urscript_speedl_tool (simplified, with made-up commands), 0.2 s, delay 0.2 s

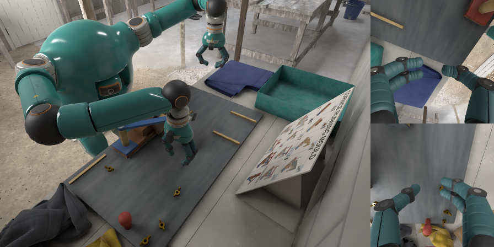R -29 565 468, -1 100 0, 83 0 -55, 36, tips 0 -30 146, 12 23 147, -12 22 147. L 104 482 889, -1 100 -1, -96 -1 28, 28, tips 0 24 129, 12 -22 131, -12 -22 131. Base. Camera 686, -1 67 74, 100 2 0

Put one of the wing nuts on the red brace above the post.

right: speedl(in_tool([-0.076, 0.035, 0.045, 0.00, 0.00, -0.04]), a=5)
right: rq_move(205)
right: set_thumb([0.000, 0.026, 0.003])
right: set_index([0.000, 0.000, 0.000])
right: set_middle([0.000, 0.000, 0.000])
left: speedl(in_tool([0.000, 0.000, 0.000, 0.00, 0.00, 0.00]), a=5)
left: rq_move(197)
left: set_thumb([0.000, 0.000, 0.000])
left: set_index([0.000, 0.000, 0.000])
left: set_middle([0.000, 0.000, 0.000])
set_base([0.000, 0.000, 0.00])
